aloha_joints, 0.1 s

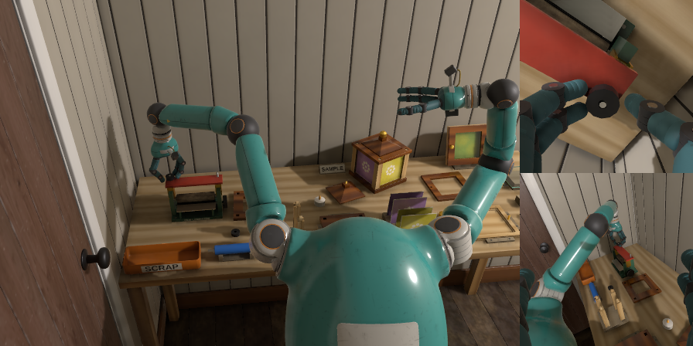R joints 118 66 12 113 118 -85 125, 311 -123 1294, 22 96 -19, 96 -25 -16, 126, tips 0 -75 146, 12 74 147, -12 74 147. L joints 157 41 117 69 -132 -83 -122, 499 567 942, 0 0 -100, -57 82 0, 32, tips 0 25 145, 12 -25 146, -12 -24 146. Torso joints 300. Base. Camera -812 234 1878, 81 2 -58, 0 -100 -3
[2.738, 0.709, 2.036, 1.197, -2.307, -1.457, -2.137, 0.26, 0.000, 0.025, 0.145, 0.012, -0.025, 0.146, -0.012, -0.024, 0.146, 2.052, 1.154, 0.209, 1.979, 2.055, -1.481, 2.184, 1.00, 0.000, -0.075, 0.146, 0.012, 0.074, 0.147, -0.012, 0.074, 0.147, 0.300, 0.000, 0.000, 0.000]

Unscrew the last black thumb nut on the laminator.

[2.732, 0.705, 2.028, 1.199, -2.294, -1.461, -2.139, 0.22, 0.000, 0.022, 0.145, 0.012, -0.022, 0.146, -0.012, -0.020, 0.146, 2.052, 1.154, 0.209, 1.980, 2.055, -1.481, 2.184, 1.00, 0.000, -0.075, 0.146, 0.012, 0.074, 0.147, -0.012, 0.074, 0.147, 0.300, 0.000, 0.000, 0.000]
